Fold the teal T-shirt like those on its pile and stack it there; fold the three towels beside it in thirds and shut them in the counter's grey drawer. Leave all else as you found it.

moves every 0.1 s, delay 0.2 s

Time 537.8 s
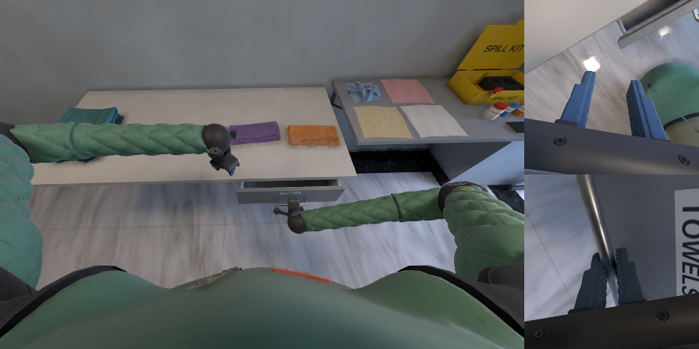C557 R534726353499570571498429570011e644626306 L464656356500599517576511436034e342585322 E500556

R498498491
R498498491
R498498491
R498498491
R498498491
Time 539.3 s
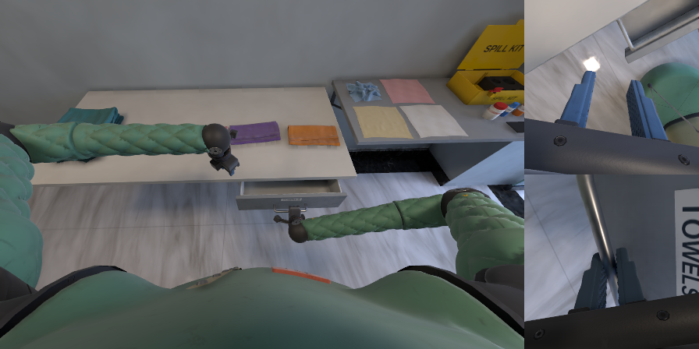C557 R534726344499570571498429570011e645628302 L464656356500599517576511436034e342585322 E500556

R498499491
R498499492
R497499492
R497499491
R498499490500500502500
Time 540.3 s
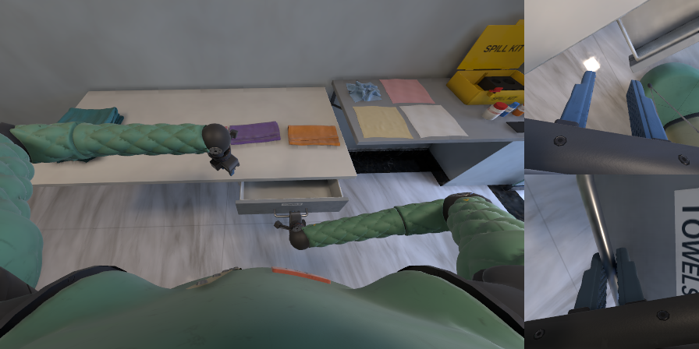C557 R535726338499570572498428570011e646629299 L464656356500599517576511436034e342585323 E500556

R498499491
R498499491
R498499491
R498499490
R498499491
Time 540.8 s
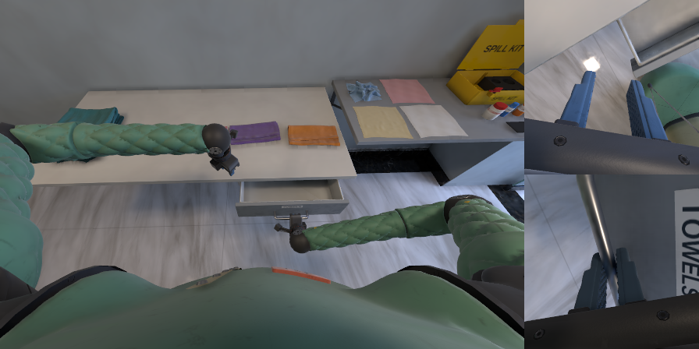C557 R535726335499570571498429570011e647630298 L464656356500599517576511436034e342585323 E500556

R498499491
R498499491
R498499491
R498499491
R498499491
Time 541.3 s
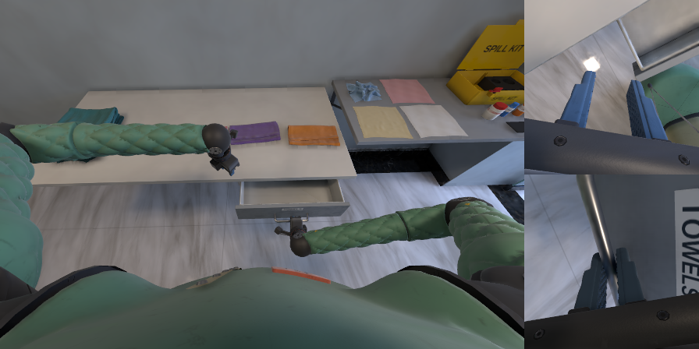C557 R535726332499570571498429570011e647631296 L464656356500599517576511436034e342585323 E500556

R498499490
R498499491
R498499491
R498499492
R498499491
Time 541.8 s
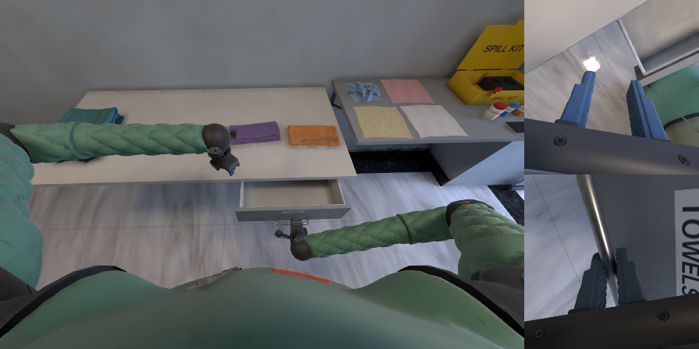C557 R535726328499570571498429570011e647632295 L464656356500599517576511436034e342585323 E500556

R497499491
R497499491
R497499491
R498499491499500501500
R498499491
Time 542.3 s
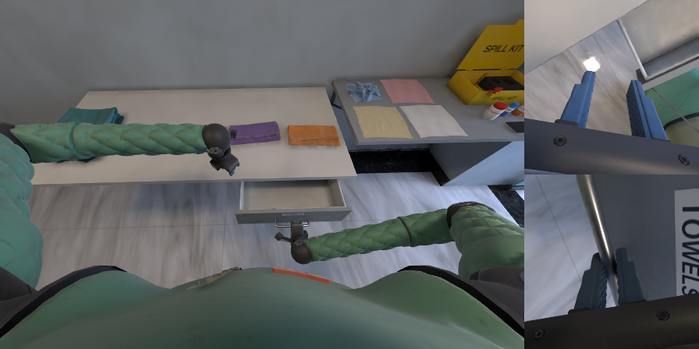C557 R535726325499570571498429570011e648632294 L464656356500599517576511436034e342585323 E500556

R498499491
R497499491
R497499491
R498499492
R498499491500499501500
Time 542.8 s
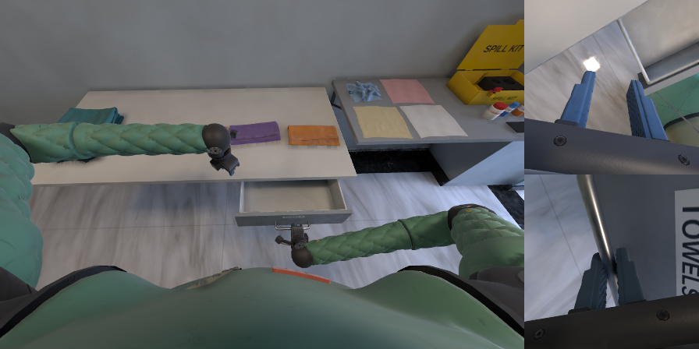C557 R535726322499570571498429570011e648633292 L464656356500599517576511436034e342585323 E500556

R498499491
R498499491
R498499491
R498499491
R498499491
